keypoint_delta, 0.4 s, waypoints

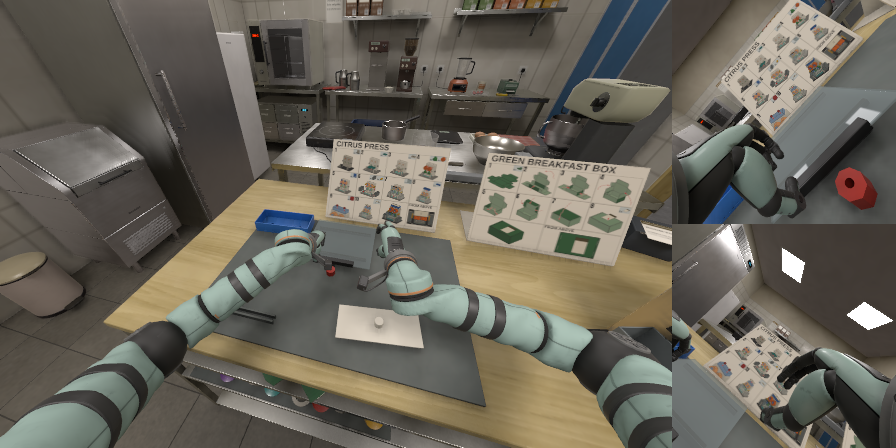R 112 400 423, -8 72 69, 10 -68 73, 36, tips 13 15 105, 18 64 105, 4 64 105. L -51 501 485, 7 97 25, -23 26 -94, 16, tips 14 -19 91, 14 -60 91, 6 -36 63. Base. Camera 550, 0 63 78, 100 0 0

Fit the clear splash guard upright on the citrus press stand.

R494508504496492512505489507t500500500i500500500 L501513500498502497500499505t500500500i500500500m500500500
